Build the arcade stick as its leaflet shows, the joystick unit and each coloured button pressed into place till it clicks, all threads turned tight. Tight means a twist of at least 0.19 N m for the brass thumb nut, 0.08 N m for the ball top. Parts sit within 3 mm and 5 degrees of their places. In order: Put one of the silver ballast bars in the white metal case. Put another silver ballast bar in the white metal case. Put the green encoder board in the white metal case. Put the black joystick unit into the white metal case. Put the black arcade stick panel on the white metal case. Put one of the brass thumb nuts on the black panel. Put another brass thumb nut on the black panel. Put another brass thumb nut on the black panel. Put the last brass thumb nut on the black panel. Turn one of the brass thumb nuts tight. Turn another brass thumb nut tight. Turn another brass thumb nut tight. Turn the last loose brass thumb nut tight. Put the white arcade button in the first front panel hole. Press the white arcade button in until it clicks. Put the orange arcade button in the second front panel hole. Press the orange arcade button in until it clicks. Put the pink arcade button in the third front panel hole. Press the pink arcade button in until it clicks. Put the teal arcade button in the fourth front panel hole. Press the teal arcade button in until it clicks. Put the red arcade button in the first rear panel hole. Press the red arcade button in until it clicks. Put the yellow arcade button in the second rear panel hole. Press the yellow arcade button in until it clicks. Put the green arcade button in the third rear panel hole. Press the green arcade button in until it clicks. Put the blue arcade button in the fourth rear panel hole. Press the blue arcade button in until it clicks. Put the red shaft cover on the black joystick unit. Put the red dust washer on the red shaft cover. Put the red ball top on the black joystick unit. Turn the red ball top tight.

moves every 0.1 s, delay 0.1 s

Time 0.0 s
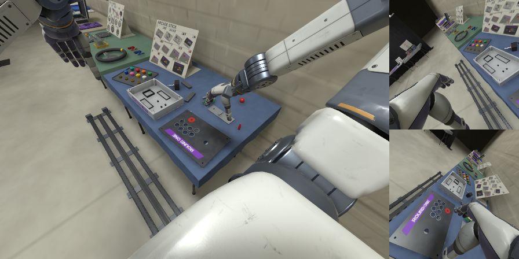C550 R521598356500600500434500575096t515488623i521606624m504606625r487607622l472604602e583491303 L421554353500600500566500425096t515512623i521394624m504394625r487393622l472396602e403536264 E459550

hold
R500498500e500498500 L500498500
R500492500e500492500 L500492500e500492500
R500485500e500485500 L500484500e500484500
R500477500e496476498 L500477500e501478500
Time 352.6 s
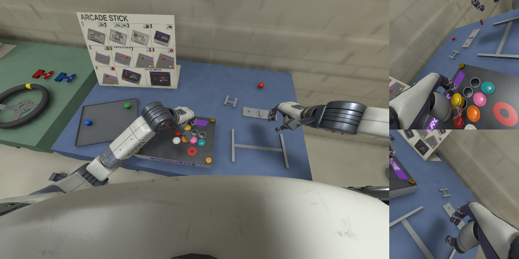C562 R577624321500600500480500598032t515523624i524570625m506571625r490540566l479539559e637537248 L489640325500600500438500422027t515475624i524434625m507433625r490458556l478458551e410624265 E497562

hold
L499506500
L498512500
L498516500
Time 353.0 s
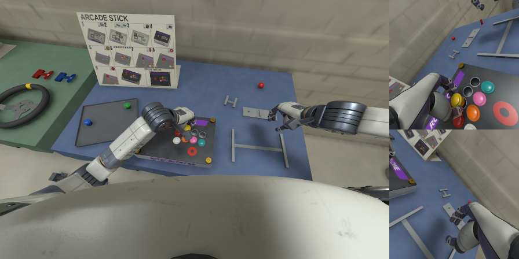C562 R577624321500600500480500598032t515523624i524570625m506571625r490540566l479539559e637537248 L488642325500600500438500422027t516475624i524434625m507433625r490457556l478458551e409625264 E497562

L499515499
L500509500
L500504500
hold
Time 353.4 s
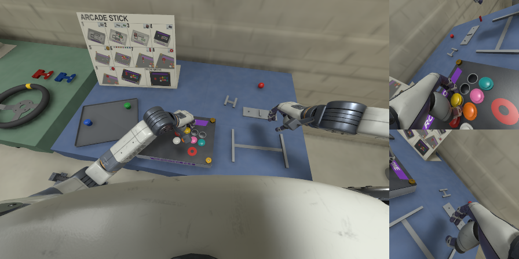C562 R577624321500600500480500598032t515523624i524570625m506571625r490540566l479539559e637536248 L488646325500600500438500422027t516475624i524434625m507433625r490457556l478458551e409625262 E497562

hold
hold
Lt501493499i499504499m500503499
Lt499500500i500501500m500501500
Lt500502500i500498500m500498500
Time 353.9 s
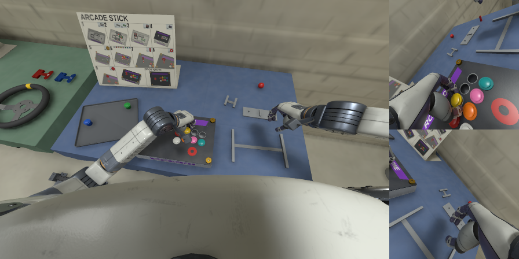C562 R577624321500600500480500598032t515523624i524570625m506571625r490540566l479539559e637537248 L488646325500600500438500422028t516476624i524433626m507433625r490457556l478458551e409625262 E497562

Lt500504500i500496500m500496500
Lt501504500i500495500m500495500
Li500497500m500497500
Lt501504500
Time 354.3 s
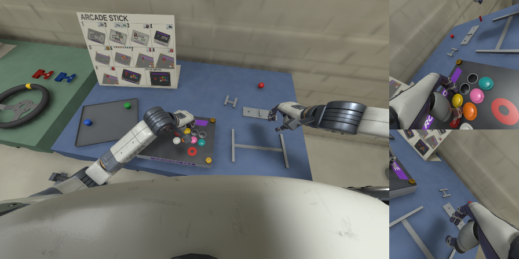C562 R577624321500600500480500598032t515523624i524570625m506571625r490540566l479539559e637537248 L488646325500600500438500422036t515479624i524428626m507428625r490457556l478458551e409625262 E497562

hold
L500496500
L501490500
L505487505t502502500
L511491513t500499500i500498500m500499500r500501502l500501502
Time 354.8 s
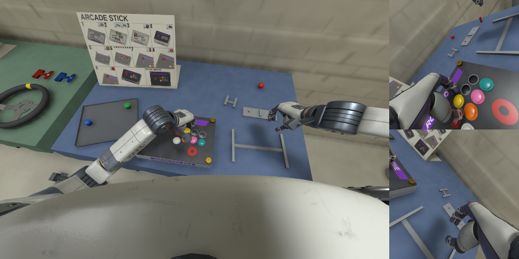C562 R577624321500600500480500598032t515523624i524570625m506571625r490540566l479539559e637537248 L489643326500600500438500422039t516482624i524429626m507428625r490457556l478458551e410625264 E497562

L513499516r500502506l500501503
L509507512t499498500r500501505l501503504
L503511505r500501503l501501505
L501511501r500500502
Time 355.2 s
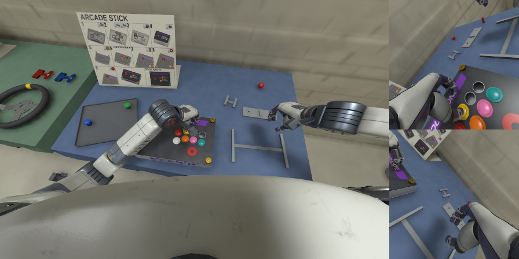C562 R577624321500600500480500598032t515523624i524570625m506571625r490540566l479539559e637537248 L493644330500600500438500422040t516481624i524427626m507427625r490459561l479461556e413625267 E497562

L500511500t499498500r500500502
Lr500500502l500500502
Lr500500502
Lt500497501r500500502
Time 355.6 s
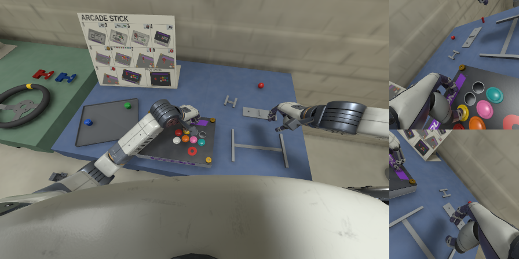C562 R577624321500600500480500598032t515523624i524570625m506571625r490540566l479539559e637537249 L493645331500600500438500422040t514482624i524427626m507427625r490459564l478461559e414625268 E497562

Lt501496501
Lr500501501
Lt501496500
L499509500t501496500
L499501500t501495500
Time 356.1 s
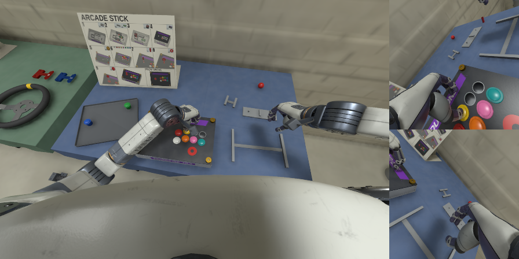C562 R577624321500600500480500598032t515523624i524570625m506571625r490540566l479539559e637537249 L493644331500600499438499422039t515481625i524427626m507427625r490460565l478461559e414625269 E497562

L497491501t501500500i499496500m500496500
L489477506r500500501
L477469510t500504500
L464480516t500504500l501500501
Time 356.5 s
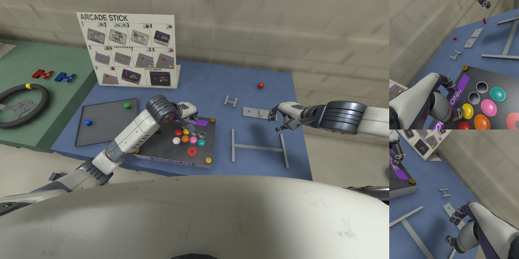C562 R577624321500600500480500598032t515523624i524570625m506571625r490540566l479539559e637536248 L488637332500600500438500422043t515481625i523423626m507423625r490460566l478461559e411623270 E497562

L455495520
L451505523t500502500
L450506523
L451506523
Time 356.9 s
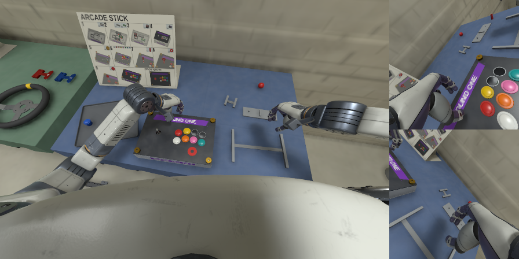C562 R577624321500600500480500598032t515523624i524570625m506571625r490540566l479539559e637536248 L472636340500600500438500422046t515484625i523423626m507423625r490460566l479461560e402618269 E497562

L450506523
L450506523
L449506523
L450506523
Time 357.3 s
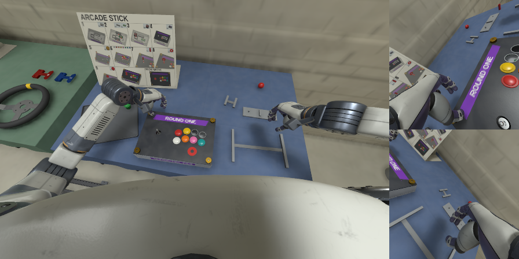C562 R577624321500600500480500598032t515523624i524570625m506571625r490540566l479539559e637536248 L449639350500600500438500422046t515484625i523423626m507423625r490460566l479461560e389611266 E497562

L451506523
L450506523
L451505523
L450506523
